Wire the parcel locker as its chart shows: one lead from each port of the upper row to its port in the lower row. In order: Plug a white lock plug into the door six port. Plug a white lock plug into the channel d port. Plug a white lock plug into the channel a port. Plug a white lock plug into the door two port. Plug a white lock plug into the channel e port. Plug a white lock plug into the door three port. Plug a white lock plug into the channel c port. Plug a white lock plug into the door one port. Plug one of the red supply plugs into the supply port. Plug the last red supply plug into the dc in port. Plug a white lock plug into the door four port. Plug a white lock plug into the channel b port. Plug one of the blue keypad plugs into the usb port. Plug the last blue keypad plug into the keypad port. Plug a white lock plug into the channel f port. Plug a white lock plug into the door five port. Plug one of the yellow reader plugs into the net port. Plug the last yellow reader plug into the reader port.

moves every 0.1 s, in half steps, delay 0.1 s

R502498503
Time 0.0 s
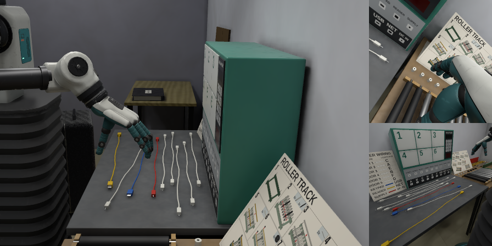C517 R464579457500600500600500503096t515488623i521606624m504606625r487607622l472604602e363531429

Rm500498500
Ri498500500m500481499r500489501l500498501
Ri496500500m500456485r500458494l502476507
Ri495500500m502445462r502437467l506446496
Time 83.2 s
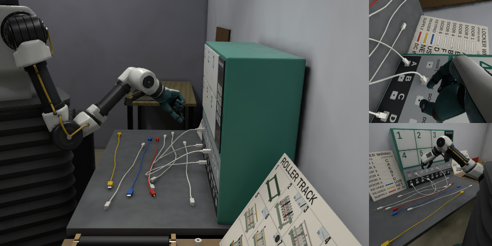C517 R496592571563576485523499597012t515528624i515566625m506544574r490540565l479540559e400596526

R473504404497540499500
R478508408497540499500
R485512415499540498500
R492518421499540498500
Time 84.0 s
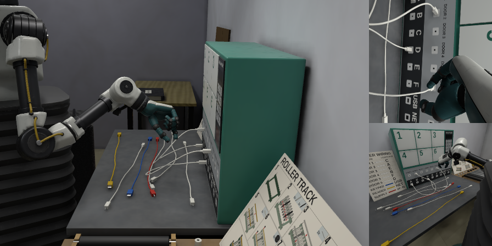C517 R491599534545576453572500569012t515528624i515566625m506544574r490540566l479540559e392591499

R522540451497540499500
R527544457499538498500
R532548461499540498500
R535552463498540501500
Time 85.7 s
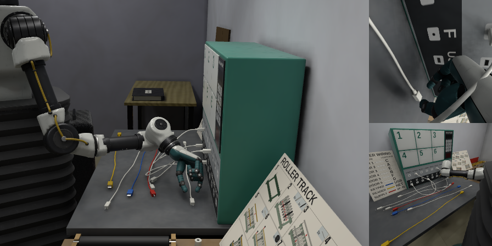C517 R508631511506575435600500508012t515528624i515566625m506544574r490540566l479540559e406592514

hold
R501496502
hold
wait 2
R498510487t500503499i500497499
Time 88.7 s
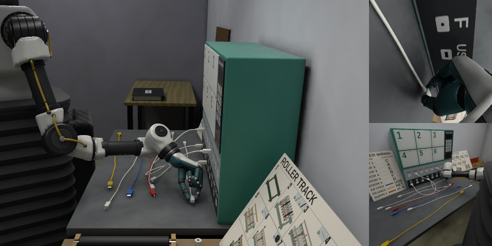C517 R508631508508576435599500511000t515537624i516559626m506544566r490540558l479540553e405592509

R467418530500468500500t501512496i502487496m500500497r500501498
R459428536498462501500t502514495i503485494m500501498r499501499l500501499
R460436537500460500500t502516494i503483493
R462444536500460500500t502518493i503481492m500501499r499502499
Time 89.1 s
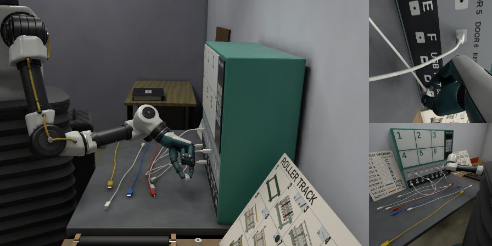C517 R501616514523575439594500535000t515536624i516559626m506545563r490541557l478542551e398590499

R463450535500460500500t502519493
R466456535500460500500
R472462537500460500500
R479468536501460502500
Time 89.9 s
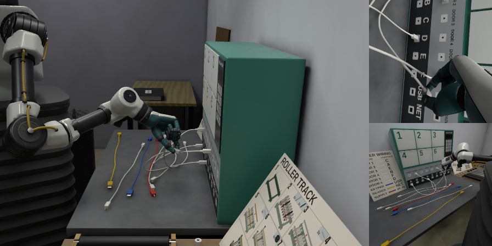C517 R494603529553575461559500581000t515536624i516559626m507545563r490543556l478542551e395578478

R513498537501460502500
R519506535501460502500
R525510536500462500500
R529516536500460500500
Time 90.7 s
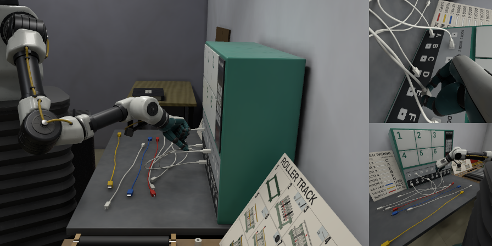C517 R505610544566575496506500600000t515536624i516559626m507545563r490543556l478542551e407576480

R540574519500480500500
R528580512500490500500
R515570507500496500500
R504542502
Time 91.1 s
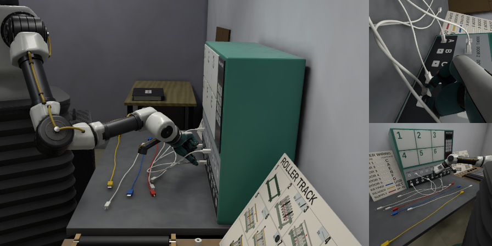C517 R512626547566576502497500600000t515536624i516559626m507545563r490543556l478542551e409583492

R498512501
Rt502513495i503486495
Rt501509497i501491497
hold
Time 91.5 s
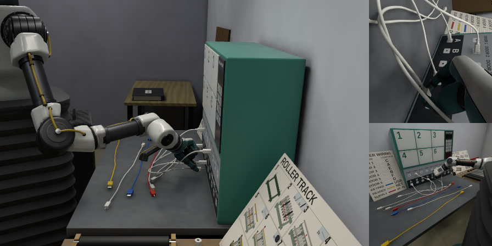C517 R512628547566575502497500600001t515536624i516559626m507545563r490543556l478542551e409584493

Ri501491497
R496498501500508493500
R489500502500518483500
R488498504501518484500t502510497i502490497
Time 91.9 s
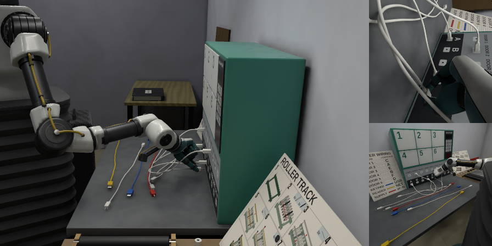C517 R511629547569572498503500600001t514536624i516559626m507545563r490543556l478542551e405586494

R491496504500510490500t502512496i502488496
Rt502510497i502490497
hold
Ri501490497
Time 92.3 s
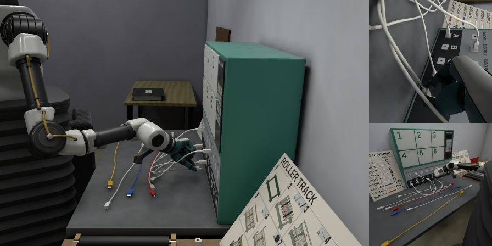C517 R510628547572569495507499600001t515536624i516559626m507545563r490543556l478542551e402587495

hold
R501496502t501509498i501491497
R508496502499496503500t501508498m500500501
R514496503500492507500i501492498r500500501l500499501
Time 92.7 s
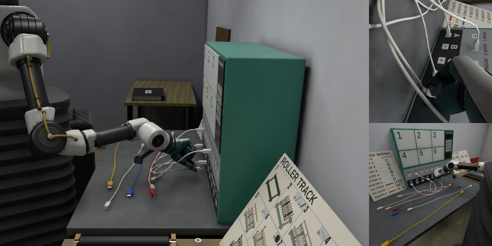C517 R511628547572569496506499600002t515535625i516559626m507545563r490543556l478542551e403587495

R518496502500490507500t501508498i501493498m500499502
R516498501500492507500t501507498r500499502l501499501
R513496501m500499502l501500501
R508496502499498503500l501500501
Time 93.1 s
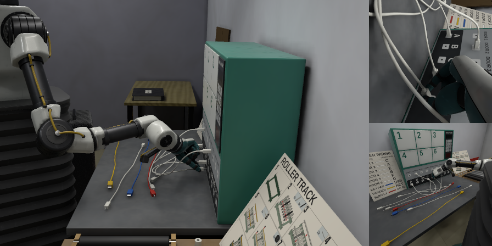C517 R514629547569573500501500600001t515535625i516559626m507544565r490542558l478541552e409585495

R509496503r500500501
R511496502
R510496500i501494498m500500501
R508496502499498498500t500508498i500493498
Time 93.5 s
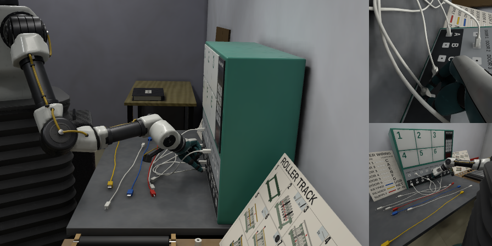C517 R516628547568573500501500600001t516535625i516559626m507544566r490542559l478541553e411585496

R507498503t500509497i501491497m500501500r500500499
Rt500508498i501492498
Rt500508497i501491497
Rt500507498i501492498
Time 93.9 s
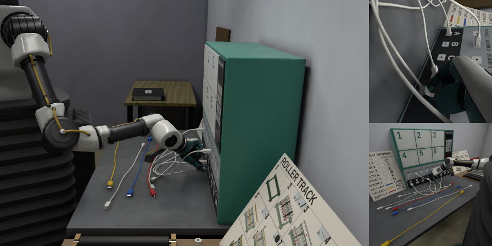C517 R517628547569573500500500600001t516536625i516559626m507545565r490542558l479541553e412585497

Rt500509497i501491497m500500499
Rt500507498i501493498r500501499l500500499
Rt500508497i501491497
Rt501514495i502486495
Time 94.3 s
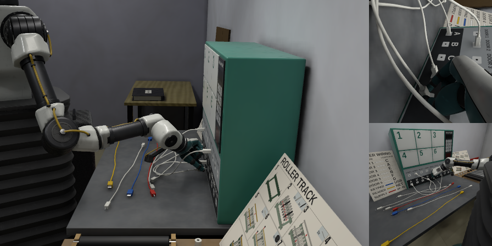C517 R517628547569573500500500600001t515536624i516559626m507545565r490543557l478541552e412585497

R503498501t502524491i504477490m500500501l500500501
R506498501t504530487i506471486m499500500l501500500
R508496502497498499500t504532485i506469484m500500499r500500499
R508496502t504534483i505466481m500500498l500501499
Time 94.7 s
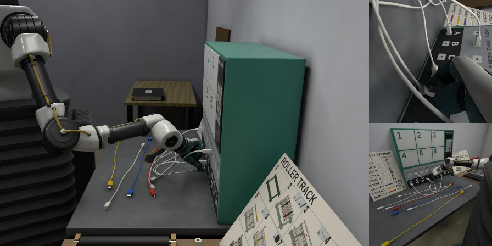C517 R518628547568573500499501600000t515537624i516558626m506545565r490543557l479541552e412584497

R511496502497498499500
R513496501497498499500
R514496500497496499500l500500499
R513498498497496499500
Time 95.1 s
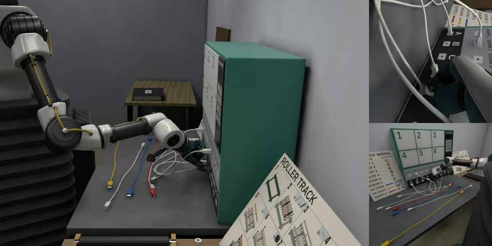C517 R519628547568573500497502600000t516537624i516558626m507545563r490543557l478542551e414584498

R514498500496498498500
R516498499496498498500
R519498499
R520498501
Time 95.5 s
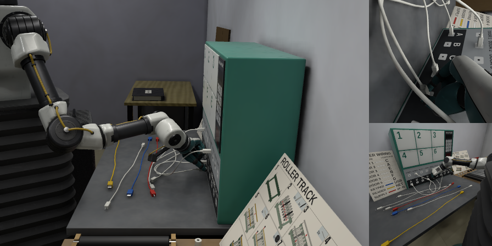C517 R519628547568573501495504600000t516538624i516558626m507545563r490543556l478542551e415584499

R522498500
R520500501
R514500500
hold
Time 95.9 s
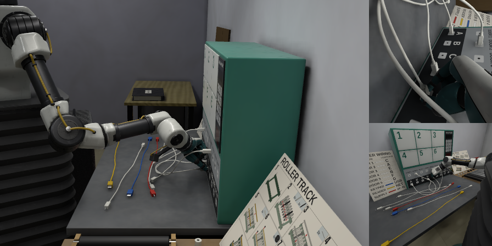C517 R520628547568573501495504600000t517538624i516558626m507545563r490543556l478542551e416584500

hold
R507500503504506499500
R499500503509512499500t502529486i505470485r500501499
R495500503t502526489i505474488
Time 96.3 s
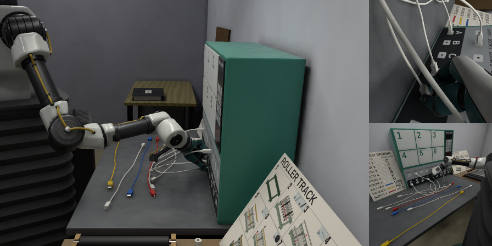C517 R520628547568573500499501600000t516537624i516558626m507545563r490543556l478542551e415584499

R492500503t502523490i504476489
Rt503522491i504477490
Rt504521492i504479491
R494498502t504520493i504480492
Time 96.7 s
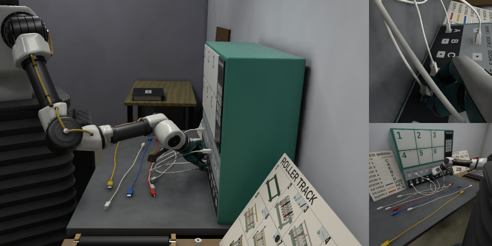C517 R520628547569573500500500600000t514537624i516558626m507545563r490543556l478542551e413584498

Rt504520493i503481493
Rt503519493
R498496501500500500500t504519493
hold
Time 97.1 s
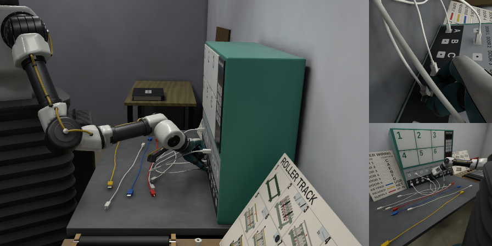C517 R520628547569573500500500600000t514537624i516559626m507545563r490543556l478542551e413584498

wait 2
Rt503513495i502486495
Rt501504499i501496499
Rt500499500i500501500
Rt500497500i500503500
Rt500495500i499505500m500500501r500500501
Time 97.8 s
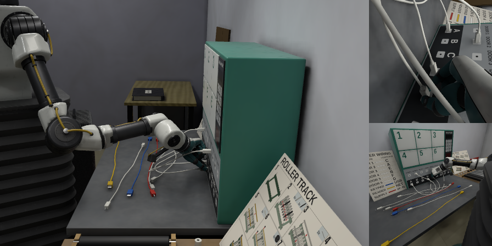C517 R520628547569573500500500600003t514535625i516560626m507545563r490543556l478542551e413584498

Rt500492500i499507499m500499505r500499502l500499501
Rt500494500i499504499m500499504r500498506l501498505
Rt501497500m500499507r500499504l501497505
R491492501i500499500r500498506l501499506
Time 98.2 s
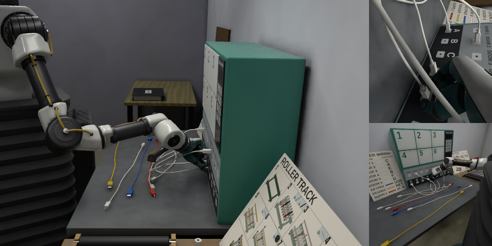C517 R520628547569573500500500600012t514528624i515566625m507544567r490542560l478540553e413584498

R467470501m500500505r500499505
R441446502501502502500r500498503l500501503
R427428504501508504500m500500502r500500502l500500502
R428426511500514510500m499500502
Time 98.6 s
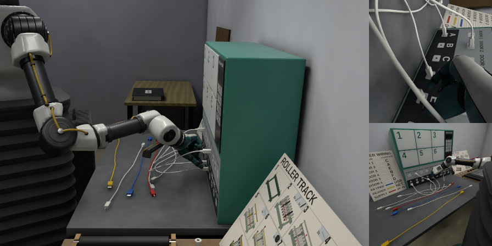C517 R512621547568573499501500600012t515528624i515566625m507543573r490540565l478540558e407582489

R445440519501522516500r500500501
R464458525503530522500
R477468530504532524500
R482472530504534524500
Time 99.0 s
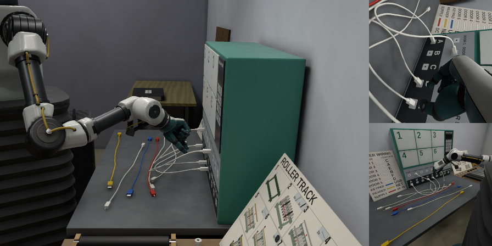C517 R501610550557581490519499598012t515528624i515566625m506543574r490540566l478539559e404585493

R487476526506532523500
R488476525509532523500
R491476526509532523500
R494476526510532522500
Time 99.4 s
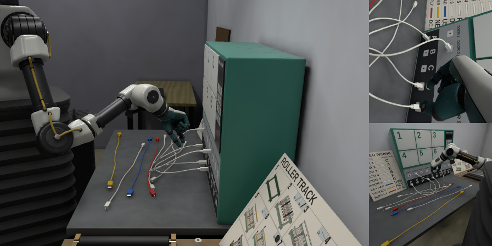C517 R497606555540590483541499591012t515528624i515566625m506543574r490540566l478539559e407590506

R497478527510532522500
R498478526511532519500
R500478524512532518500
R501480523515532519500
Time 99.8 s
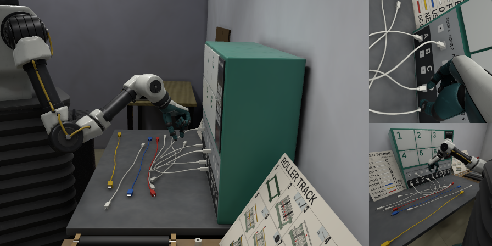C517 R496602561522596484561500579012t515528624i515566625m506543574r490540566l478539559e411592518

R506480523517532517500
R507478524516532516500
R506478523517532515500
R503482522516530513500
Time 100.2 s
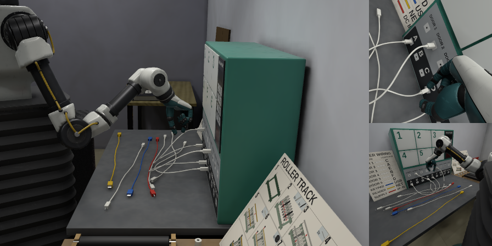C517 R497598566506599492578500563012t515528624i515566625m506543574r490540566l478539559e415590526

R501488512510518508500
hold
R498496501
hold
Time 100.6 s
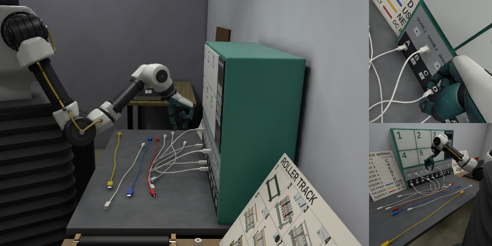C517 R497597568501600498584500554012t515528624i515566625m506543574r490540566l478539559e416590527

B500500502
B500500511
B500500528
B500500545
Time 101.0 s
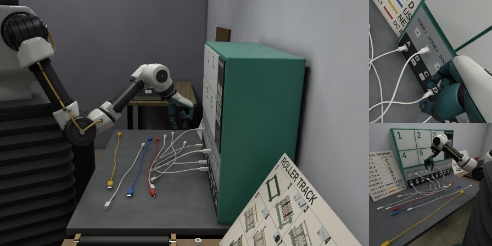C517 R497597571501600498583500556012t515528624i515566625m506543574r490540566l478539559e417590530

B500500558
B500500565
B500500564
B500500555
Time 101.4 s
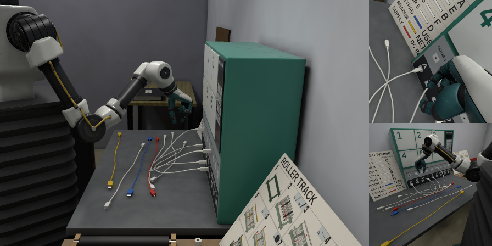C517 R495597595501600498572500569012t515528624i515566625m506543574r490540566l478539559e423590541

B500500540
B500500522
hold
hold
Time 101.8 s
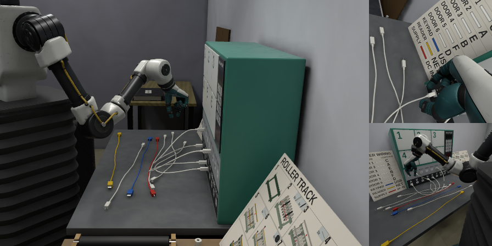C517 R492597609502600498565500576012t515528624i515566625m506543574r490540566l478539559e425590547

hold
hold
hold
R498504511506512505500t500501500
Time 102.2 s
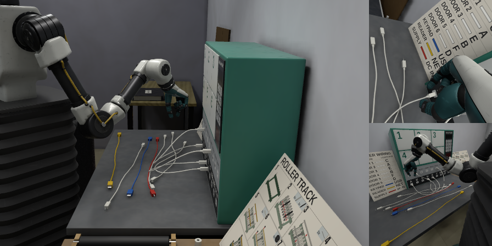C517 R492597608502600499565500576012t515528624i515566625m506543574r490540566l478539559e425590546

R498512521514524513500
R498516526516530516500
R497516524516530513500
R497514524516530513500
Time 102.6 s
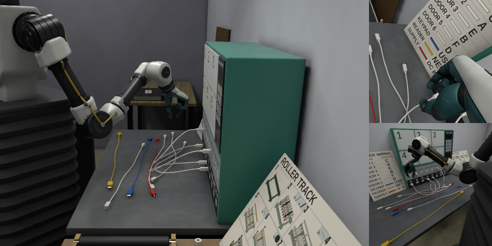C517 R491600613493599508577500564011t515529624i515566625m506543574r490540566l478539559e422591549

R499516523518528512500
R501518523520530511500
R501522523518530509500
R504522524520530508500
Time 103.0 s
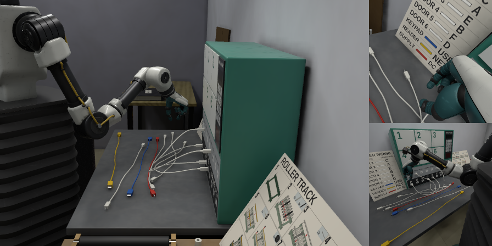C517 R492604618488597523589500546011t515529624i515566625m506543574r490540566l478539559e419592551

R506524523520530508500
R509528523522530507500
R511530524521530505500
R514532524521530505500
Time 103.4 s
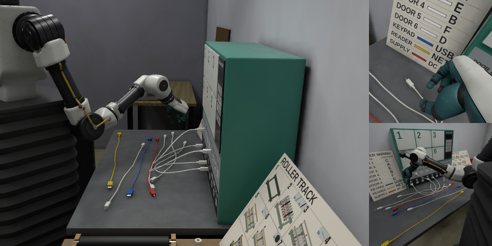C517 R494610624489591539597500526011t515529624i515566625m506543574r490540566l478539559e414593553

R516532523521530502500
R519536524523530501500
R519538524522530500500
R520542525522530500500
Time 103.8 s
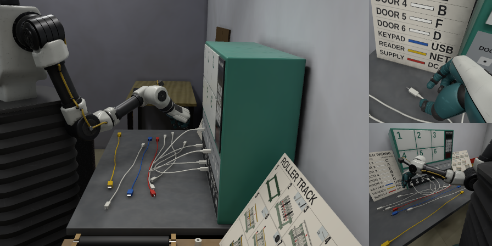C517 R498617629497584555600500505011t515529624i515566625m506543574r490540566l478539559e411594555

R517546525520528498500
R512554518515520497500
R505556511509512499500
R502536503504506499500
